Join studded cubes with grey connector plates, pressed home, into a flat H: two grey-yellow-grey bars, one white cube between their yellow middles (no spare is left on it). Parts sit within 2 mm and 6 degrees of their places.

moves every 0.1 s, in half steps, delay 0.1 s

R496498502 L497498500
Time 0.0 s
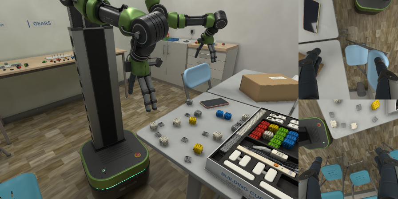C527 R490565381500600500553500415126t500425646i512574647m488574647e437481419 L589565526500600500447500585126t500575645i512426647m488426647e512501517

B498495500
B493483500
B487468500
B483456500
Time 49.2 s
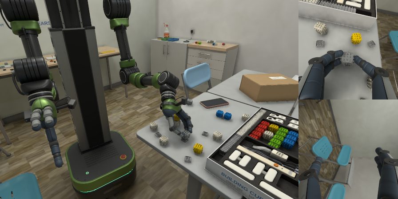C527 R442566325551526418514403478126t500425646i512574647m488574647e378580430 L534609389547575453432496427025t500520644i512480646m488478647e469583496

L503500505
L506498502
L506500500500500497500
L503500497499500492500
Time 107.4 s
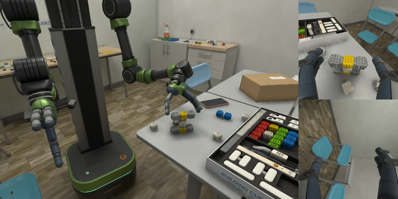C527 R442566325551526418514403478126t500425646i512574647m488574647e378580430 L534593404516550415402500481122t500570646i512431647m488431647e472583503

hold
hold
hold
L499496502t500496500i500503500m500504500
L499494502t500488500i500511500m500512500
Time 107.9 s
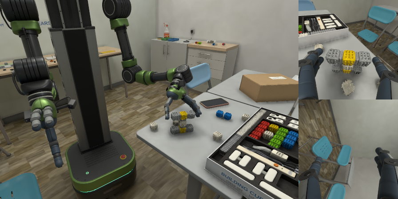C527 R442566325551526418514403478126t500425646i512574647m488574647e378580430 L534597404516550415402500481120t500569646i512432647m488432647e472583503

Li500511500m500512500
Lt500491500i500510500m500505500
L499496502t500499500i500503500
Lt500496500i500501500m500504500
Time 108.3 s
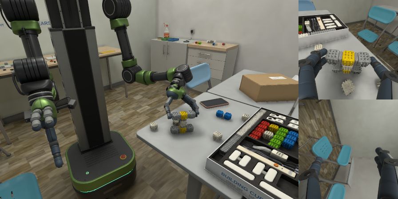C527 R442566325551526418514403478126t500425646i512574647m488574647e378580430 L534596404516550415402500481101t500559646i512441647m488441647e472583503

L499492502t500485501i500510501m500513501
L499490502t500471500i500521501m500523501
L499484502t500463498i500528501m500529500
L499482502t500468498i500526500m500527500
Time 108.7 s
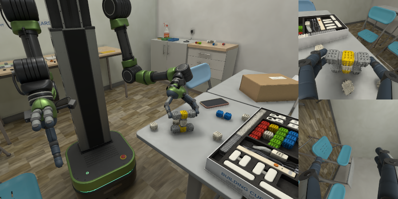C527 R442566325551526418514403478126t500425646i512574647m488574647e378580430 L534595404516550415402500481097t500556646i512442647m488443647e472583503

L497484500t500469498m500527500
Lt500472499i500524500m500525500
Lt500474499i500522500m500523500
Lt500476500i500521501m500522501
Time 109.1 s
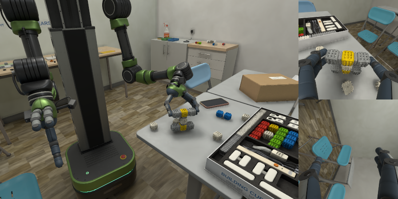C527 R442566325551526418514403478126t500425646i512574647m488574647e378580430 L534593404516550415402500481097t500557645i512442647m488443647e472583503

L499498502t500478500i500519501m500520501
Lt500479500i500518501m500519501
L502484504503496503500t500480501i500517501m500518501
L506462508509492508500t500480501i500516501m500517501
L511448512517486517500t500481501
L515452519524480524500
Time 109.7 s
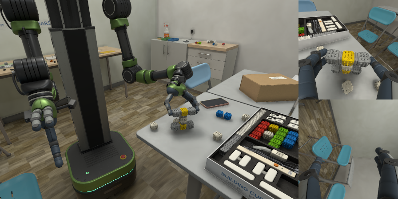C527 R442566325551526418514403478126t500425646i512574647m488574647e378580430 L535590405517553417402498479098t500557645i512442647m488443647e474583502

L518468521528476529500
L523482523530476529500
L523492523529476531500
L523496523530474529500
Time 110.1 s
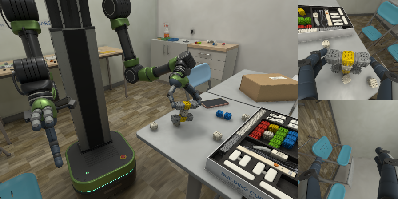C527 R442566325551526418514403478126t500425646i512574647m488574647e378580430 L538585408517568428407487465098t500557645i512442647m488443647e479581499

L521504524529474531500
L521506521532474530500
L523510523531474532500
L523510523532474530500
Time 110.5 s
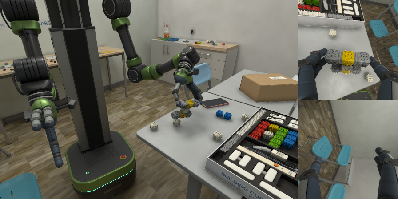C527 R442566325551526418514403478126t500425646i512574647m488574647e378580430 L542587412513581443417478449098t500557645i512442647m488443647e484579496

L523514523530474529500
L523516523530474529500
L523518523529474531500
L523518523531474532500
